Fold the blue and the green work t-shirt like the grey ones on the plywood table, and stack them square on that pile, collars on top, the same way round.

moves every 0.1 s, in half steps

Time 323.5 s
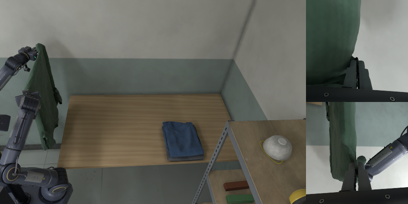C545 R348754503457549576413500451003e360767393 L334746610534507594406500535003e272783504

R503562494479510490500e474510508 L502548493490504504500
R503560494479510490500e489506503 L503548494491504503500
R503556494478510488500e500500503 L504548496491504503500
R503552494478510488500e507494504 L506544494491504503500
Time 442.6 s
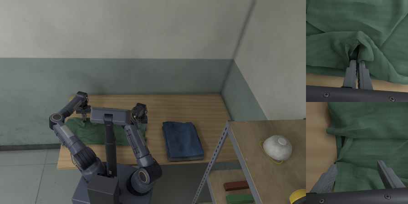C545 R506892568500600500401500487075e487794502 L395897588501599488401499487004e369829521

L500464486514500500500
L500464480517500500500
L499466476518500502500
L502470473520500503500
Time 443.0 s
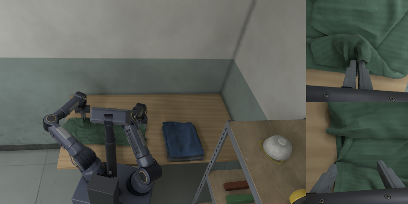C545 R506892568500600500401500487075e487795502 L394890585500600500401500487004e362824514

L500474469523500503500
L500478466523500503500
L501482463521500502500
L503484463521500502500
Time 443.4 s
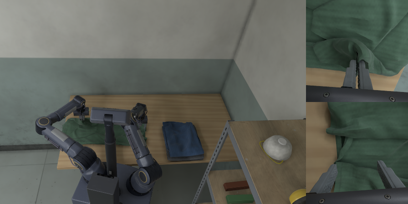C545 R506892568500600500401500487075e487795502 L394885578498599516401500487004e355818502

L503488463521500502500
L502492462521500502500
L502496462521500502500e480492447
L503502460520500503500e479498450
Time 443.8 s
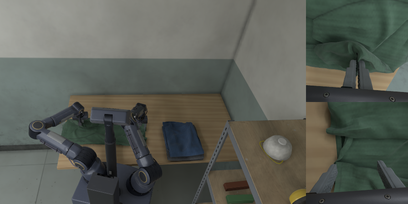C545 R506892568500600500401500487075e487795502 L395884570496595532401500487004e351815490

L502506462520500503500
L502510465520500503500
L503514463520500503500
L503516466518500502500
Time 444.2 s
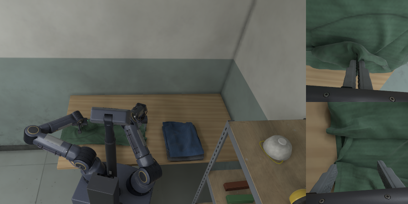C545 R506892568500600500401500487075e487795502 L395886563494589545401500487004e347814480

L503518469516500502500
L502518473513500502500
L502516479510500502500
L502512484508500500500
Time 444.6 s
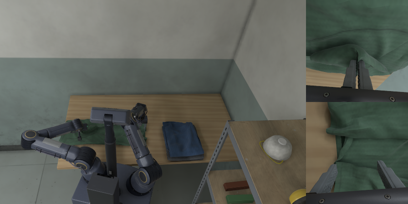C545 R506892568500600500401500487075e487795502 L395890557493584554401500487004e345818474

L502506490
L503500494501500501500
hold
hold
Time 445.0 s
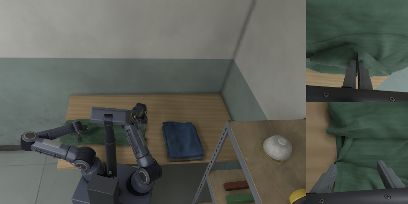C545 R506892568500600500401500487075e487795502 L395891556493583556401500487004e345819473

hold
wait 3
L501502499e497514500
L500508500e497518503
L500514500
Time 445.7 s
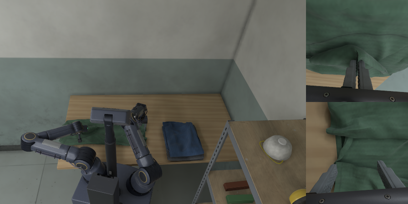C545 R506892568500600500401500487075e487795502 L395892557492583556401500487004e344821473

L503518503
L501520507
L500518511
L498514516
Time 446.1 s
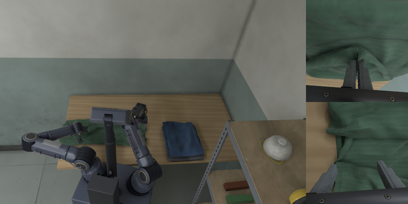C545 R506892568500600500401500487075e487795502 L395896558493583556401500487004e344825476

L500510520499500499500
L500506523497500500500e503510520
L500502523496500499500e505508523
L501500521496500499500
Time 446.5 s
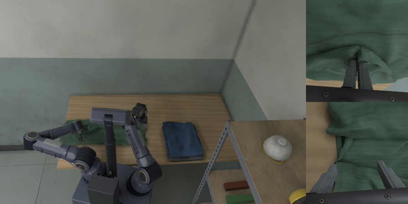C545 R506892568500600500401500487075e487795502 L395898563493584554401500487004e345826480

L501500518497500500500
L501500513497500500500
L498498510497500500500
hold
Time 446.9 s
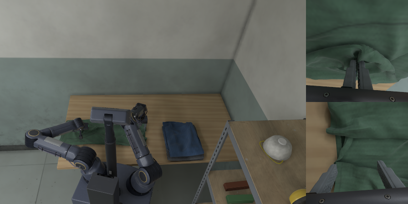C545 R506892568500600500401500487075e487794502 L395899567493585552401500487004e346826483

hold
hold
hold
hold
L502494493504500501500
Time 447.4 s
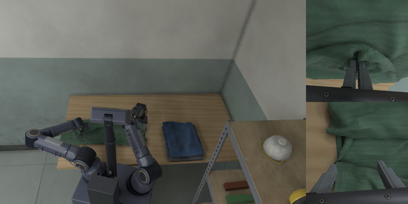C545 R506892568500600500401500487075e487794502 L394898567493585552401500487004e346826483

L503488486507500502500
L503486480510500502500
L503486475513500502500e491510467
L503490469513500502500e489518463
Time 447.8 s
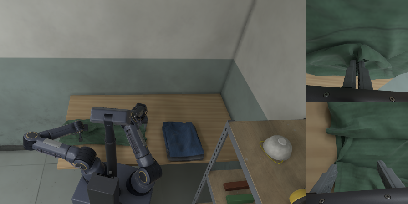C545 R506892568500600500401500487075e487795502 L395896563492581558401500487004e345826479

L503496463513500502500
L505500465513500502500
L505504470510500502500
L505506476507500502500
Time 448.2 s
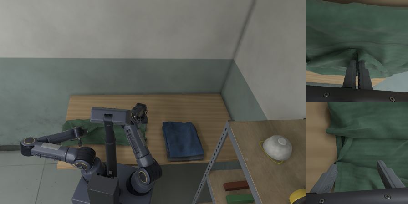C545 R506892568500600500401500487075e487795502 L395897556492576565401500487004e343830471

L502506482
hold
L503500494
L503498497
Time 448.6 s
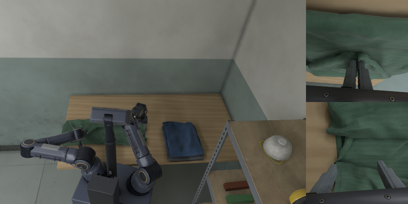C545 R506892568500600500401500487075e487795502 L396897555491575565401500487004e342831469

hold
hold
hold
L500500497
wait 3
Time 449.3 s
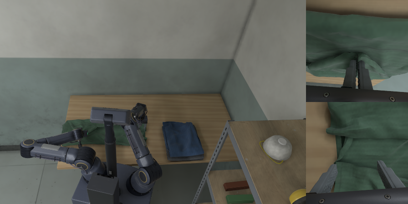C545 R506892568500600500401500487075e487795502 L395898554491575565401500487004e342831469

L501498499501500499512
hold
hold
hold
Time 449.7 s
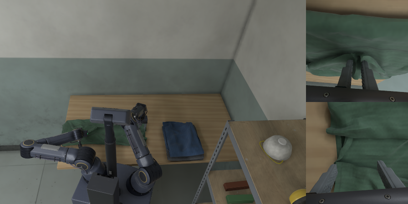C545 R506892568500600500401500487075e487795502 L395898555492575566401500487016e342832468

hold
hold
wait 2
L501496496497500500500
L502492493492500500500e503482506
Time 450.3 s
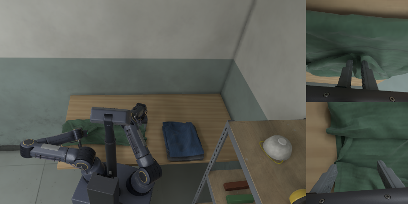C545 R506892568500600500401500487075e487795502 L395897554492576564401500487016e342831469

L502486490486500500500
L503480489482500498500
L504476490477500497500
L502476493473500495500
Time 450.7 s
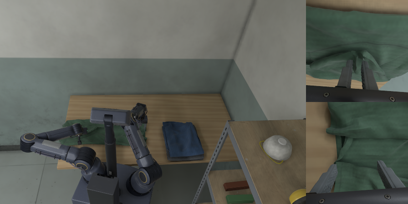C545 R506892568500600500401500487075e487795502 L396894552493585552401500487016e344820471

L501476499470500495500e518442527
L503474503470500495500e517458531
L503474506470500495500e516470534
L503478509472500497500
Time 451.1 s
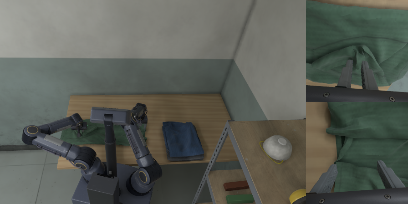C545 R506892568500600500401500487075e487795502 L396889554496594533401501487016e348810478

L501480513472500497500
L501484516469500497500
L500492517469500497500
L501498518472500497500
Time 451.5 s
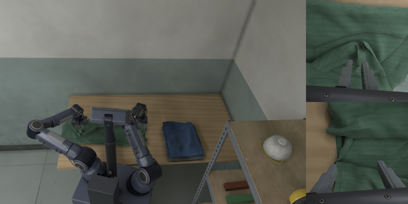C545 R506892568500600500401500487075e487795502 L395886558499599511401500487016e351809488

L500498523472500497500
L501500524475500497500
L500500523480500497500
L500502517484500498500
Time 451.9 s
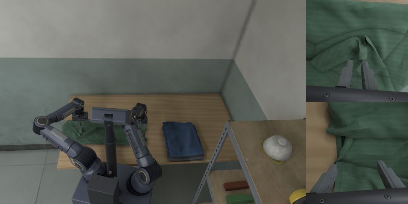C545 R506892568500600500401500487075e487795502 L395887563502600494401501487016e355813499

L501500510492500500500
L501500504497500500500
hold
hold
hold
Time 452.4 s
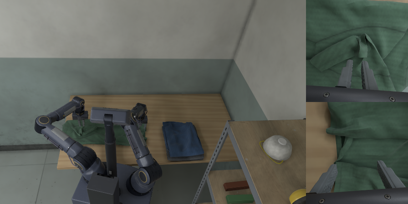C545 R506892568500600500401500487075e487794502 L395887564502600491401501487016e356815502

L503500506501500501536
L504502516
L507508524
L507514527503500500500
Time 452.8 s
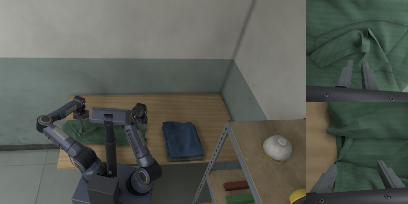C545 R506892568500600500401500487075e487795502 L396888568501600491401500487016e358816505

L508522528506500500500
L505528526507500502500
L505536514508500503500
L504540501510500502500e493524498
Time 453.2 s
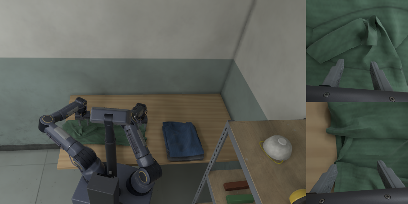C545 R506892568500600500401500487075e487795502 L397896573500600496401500487052e359820508

L504536487508500500500e487522490
L506528477506500500500e487516487
L509514466504500501500
L509504458
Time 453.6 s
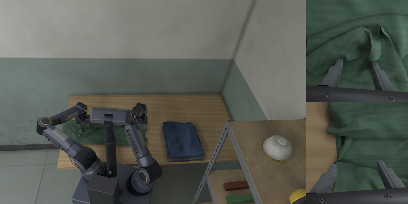C545 R506892568500600500401500487075e487795502 L398901569500600500401500487052e356823505

L511498453
L511498451
L509498452
L509496452
